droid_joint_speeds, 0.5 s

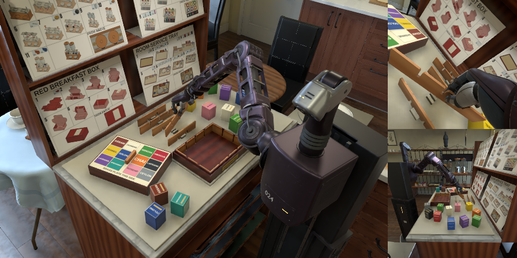R joints 49 133 -113 92 -15 5 140, 36 -663 122, 0 0 -100, 51 -86 0, 0, tips 12 34 105, 21 46 105, 5 47 105, -8 34 49, -18 33 44. Torso joints 739. Base. Camera 644 322 994, -44 -63 -64, -83 55 3

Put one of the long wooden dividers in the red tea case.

[0.64, 0.21, 0.08, -0.24, -0.36, 1.07, -1.04, 1.00, 0.000, 0.000, 0.000, 0.000, 0.000, 0.000, 0.000, 0.000, 0.000, 0.000, 0.002, -0.002, -0.001, 0.002, -0.002, 0.000, 0.000, 0.000, 0.000]
